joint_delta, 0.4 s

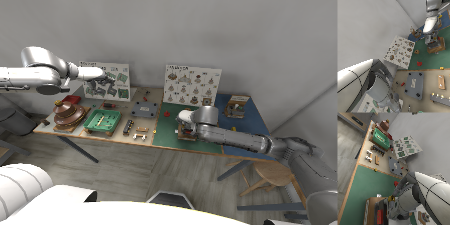R joints 44 40 -67 128 27 -70 31, 524 -28 125, 17 -9 -98, 56 83 2, 5, tips 17 36 122, 19 66 124, 7 48 70, -11 45 62. L joints 120 106 -134 134 69 -23 13, 547 383 329, 27 8 -96, -71 69 -14, 21, tips 16 -25 122, 17 -77 124, 7 -47 80, -11 -44 71. Torso joints 786. Base. Head 7 49. Camera 132 12 681, 65 8 -75, 13 -99 0

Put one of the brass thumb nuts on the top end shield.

R493491501501477478524496t500502499i500498499m500499500r500500500 L500499500500499500501501t500500500i500500500m500500499r500500500
